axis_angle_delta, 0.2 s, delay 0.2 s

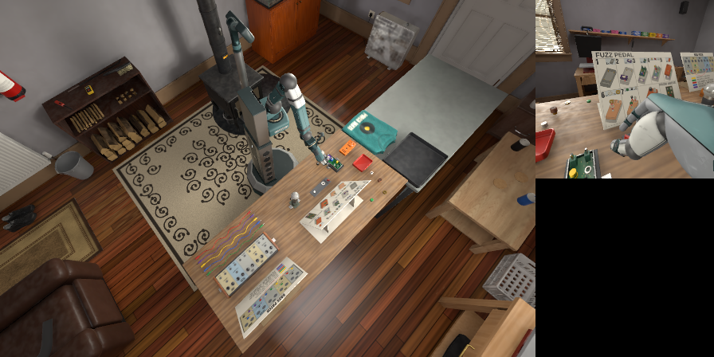R 190 -500 135, 55 -36 -75, -47 -88 8, 10, tips 15 29 125, 15 64 125, 6 44 74. Base. Camera -443 -1038 1551, 14 40 -90, 88 -48 -7

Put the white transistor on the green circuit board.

position: 0.0 0.0 0.0; rotation: -0.09 0.84 -0.53 0.1; gripper: 1.0; thumb: 0.0 0.0 0.0; index: 0.0 0.0 0.0; middle: 0.0 0.0 0.0
base: -3.2 0.0 0.2
